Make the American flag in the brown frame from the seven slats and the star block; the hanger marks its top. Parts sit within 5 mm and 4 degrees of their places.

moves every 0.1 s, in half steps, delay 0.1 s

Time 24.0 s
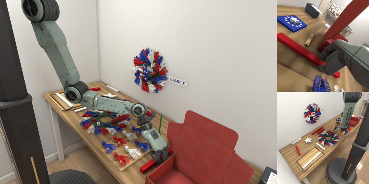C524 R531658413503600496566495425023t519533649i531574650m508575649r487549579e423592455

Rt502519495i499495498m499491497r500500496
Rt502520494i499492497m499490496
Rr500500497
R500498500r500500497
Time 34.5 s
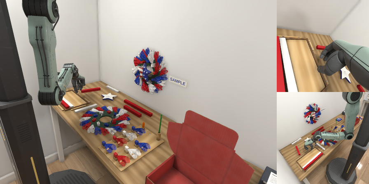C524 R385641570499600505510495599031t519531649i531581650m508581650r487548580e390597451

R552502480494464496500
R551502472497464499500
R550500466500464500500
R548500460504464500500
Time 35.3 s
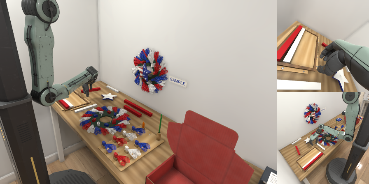C524 R407642554495599510456488589031t519531649i531581650m508581650r487548580e382597451

R531510435512468508500
R526514437511470508500
R520522444505476506500
R513526457502482504500
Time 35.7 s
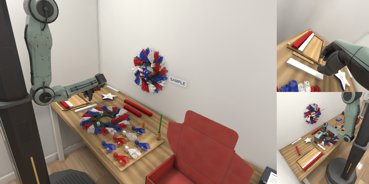C524 R413644540485597519438476575031t519531649i531581650m508581650r487548580e379597454

R507520477498490501500
R501514493497494499500
R499508498
hold
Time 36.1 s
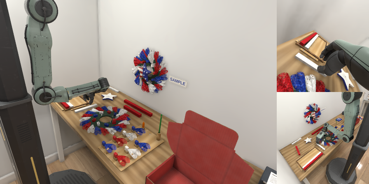C524 R414648536483597519433475570031t519531649i531581650m508581650r487548580e379597456

hold
hold
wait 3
R497512504494502496500
R493524508489502490500
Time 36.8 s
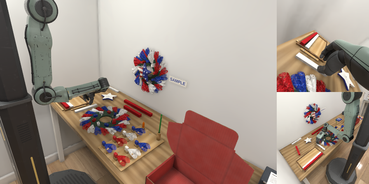C524 R414648536484597518433476570031t519531649i531581650m508581650r487548580e379597456

R489532510484502485500
R489536510484504485500
R492536506488502488500
R495532504492502493500t500502500i500499500m500498500
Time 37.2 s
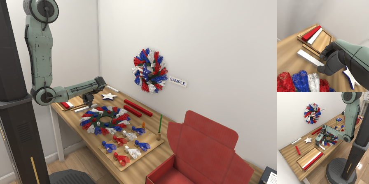C524 R412656537494600506433491574031t519531649i531581650m508581650r487548580e380597454

R499522503t500506500i500496500m500495500
R500512500499500498500i500493500m500495500
R500504500t500505500i500496500m500495500
Rt500499500i500496500m500499500
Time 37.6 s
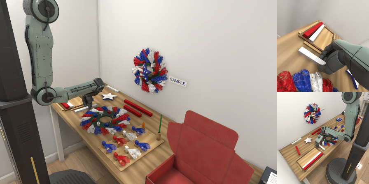C524 R412660538497600503433496574022t519536649i531577650m508577650r487548580e380597453

Rt500505499i500499500m500498499
Rt501512497i499496499m499495498r500500497
Rt502519494i499493497m499492496r500500496
Rt502519494i499492497m499491496
Rt502519494i499491497m500490496r500500497
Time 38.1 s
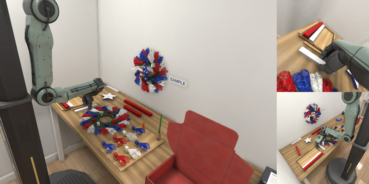C524 R412660538497600503433495574019t520538648i531576649m508576650r487548576e380597453

Rr500500497
R500498500r500500497
R498484505r500501497
R497468512500502500500r500501497
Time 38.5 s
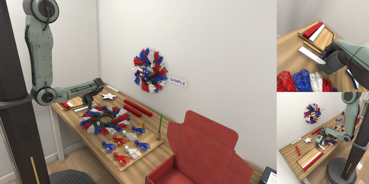C524 R412660538497600503433495574019t520538648i531576649m508576649r487549573e380597453

R492456535500512500500
R488452554500524500500r500501497
R484460565497536499500
R482470570497546499500
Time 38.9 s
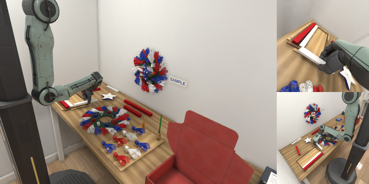C524 R410650547498600503444496582019t520538648i531576649m508576649r487550569e382597453

R480478567499548498500r500502499
R480484562499548498500
R480488558502548499500
R481490553506546499500
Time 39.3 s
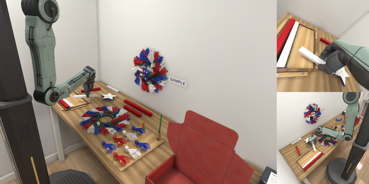C524 R405646561500600501477499597019t520538648i531576649m508576649r487552568e385597453

R478490548511544499500
R477492541512542501500
R476494538512540501500
R469496528510538502500
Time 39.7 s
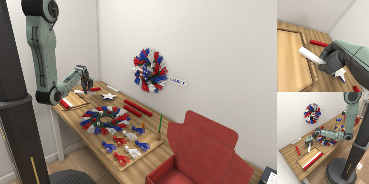C524 R400644572500600507510493599019t520538648i531576649m508576649r487552568e388597453

R462498518504536503500
R460500508499536503500
R457502487495540503500
R456504467493542503500
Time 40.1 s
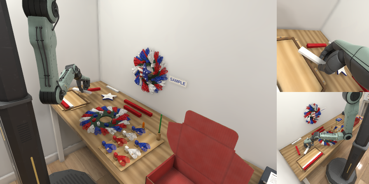C524 R392644575501600508538492592019t520538648i531576649m508576649r487552568e390597455

R456506452495544503500
R456512439496546500500
R463518440497538499500
R472524449498526501500
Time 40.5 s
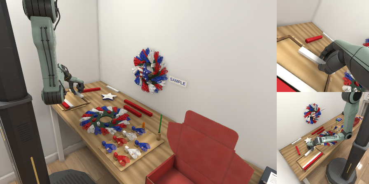C524 R382645563503600505567494574019t520538648i531576649m508576649r487552568e393597454

R482522466496514502500
R493516485
R498510496
hold
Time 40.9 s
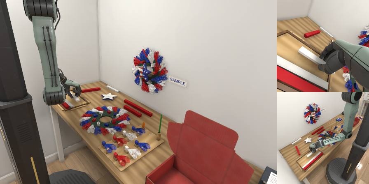C524 R379650557503600504573495568019t520538648i531576649m508576649r487552568e394597453

hold
R500500500
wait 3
R500524500
R500544500
